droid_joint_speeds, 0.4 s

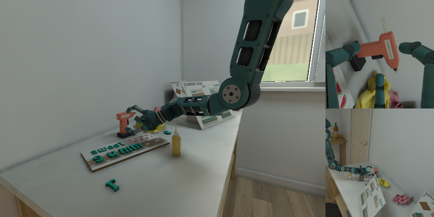R joints 4 6 77 56 -53 -15, 607 80 96, 96 23 -12, 25 -70 67, 76, tips 0 -47 153, 40 23 152, -40 23 152. Torso joints 743. Base. Camera -29 463 287, 72 -67 -19, -68 -73 -3

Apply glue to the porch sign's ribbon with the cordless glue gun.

[0.02, 0.09, -0.51, 1.07, 0.16, -0.66, 0.48, 0.000, 0.000, 0.000, 0.000, 0.000, 0.000, 0.000, 0.000, 0.000, 0.000, 0.000, 0.000, 0.000]
